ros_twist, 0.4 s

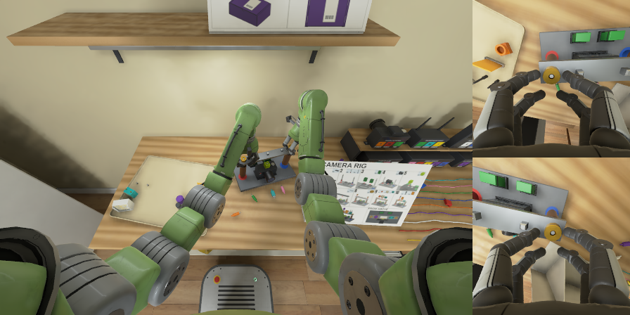R 619 -270 1020, -1 -1 -100, 51 -86 0, 36, tips 18 -25 146, 18 27 146, -18 18 145, -18 -17 145. L 548 -38 1018, 1 2 -100, 23 -97 -1, 34, tips 18 25 146, 18 -25 146, -18 -17 144, -18 17 144. Base. Head 0 52. Camera 110 -1 1612, 61 0 -79, 0 -100 0

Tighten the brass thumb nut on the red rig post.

right_twist: {linear: {x: 0.028, y: -0.024, z: 0.027}, angular: {x: 0.01, y: -0.01, z: 1.78}}
right_gripper: {position: 0.034}
right_thumb: {thumb_x: 0.000, thumb_y: 0.000, thumb_z: 0.000}
right_index: {index_x: 0.000, index_y: -0.009, index_z: 0.000}
right_middle: {middle_x: 0.000, middle_y: 0.003, middle_z: 0.001}
right_ring: {ring_x: 0.000, ring_y: -0.003, ring_z: -0.001}
left_twist: {linear: {x: 0.018, y: -0.024, z: 0.027}, angular: {x: 0.00, y: 0.00, z: 1.79}}
left_gripper: {position: 0.034}
left_thumb: {thumb_x: 0.000, thumb_y: -0.003, thumb_z: 0.002}
left_index: {index_x: 0.000, index_y: 0.000, index_z: 0.000}
left_middle: {middle_x: 0.000, middle_y: -0.006, middle_z: 0.000}
left_ring: {ring_x: 0.000, ring_y: 0.004, ring_z: 0.000}
cmd_vel: {linear: {x: 0.000, y: 0.000}, angular: {z: 0.000}}
head: {pan: 0.00, tilt: 0.00}
